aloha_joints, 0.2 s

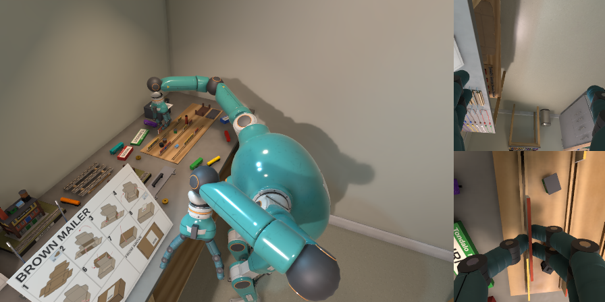R joints 93 95 -60 86 -77 98 40, 490 -466 73, -9 3 -100, -91 41 9, 0, tips 0 -7 144, 12 7 146, -12 7 146. L joints 57 129 3 138 -64 104 -145, 299 381 208, 12 47 -88, -96 27 1, 126, tips 0 75 145, 12 -74 147, -12 -74 147. Torso joints 389. Base. Camera 273 717 866, -9 -77 -63, -100 6 6
[0.993, 2.248, 0.052, 2.405, -1.110, 1.816, -2.524, 1.00, 0.000, 0.075, 0.145, 0.012, -0.074, 0.147, -0.012, -0.074, 0.147, 1.622, 1.650, -1.056, 1.497, -1.346, 1.709, 0.704, 0.00, 0.000, -0.007, 0.144, 0.012, 0.007, 0.146, -0.012, 0.007, 0.146, 0.389, 0.000, 0.000, 0.000]

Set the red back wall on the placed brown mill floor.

[0.994, 2.248, 0.051, 2.405, -1.110, 1.816, -2.524, 1.00, 0.000, 0.075, 0.145, 0.012, -0.074, 0.147, -0.012, -0.074, 0.147, 1.671, 1.568, -1.035, 1.510, -1.376, 1.762, 0.642, 0.00, 0.000, 0.017, 0.129, 0.012, -0.013, 0.135, -0.012, -0.014, 0.135, 0.389, 0.000, 0.000, 0.000]
